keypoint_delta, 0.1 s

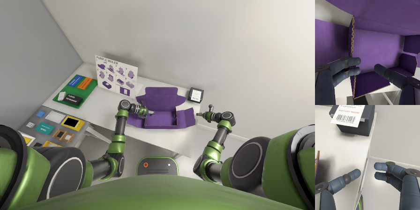R 379 843 407, 3 82 57, 100 -2 -2, 27, tips 0 -22 129, 12 21 130, -12 21 131. L -69 828 377, 39 92 7, 92 -39 -3, 26, tips 0 22 129, 12 -21 131, -12 -21 131. Base. Head 0 60. Camera 906, 0 87 50, 100 0 0

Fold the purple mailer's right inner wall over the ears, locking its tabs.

R484532500504500500495500500t500500500i500500500m500500500 L500507499506496499497501499t500500500i500498501m500492504 B500500500
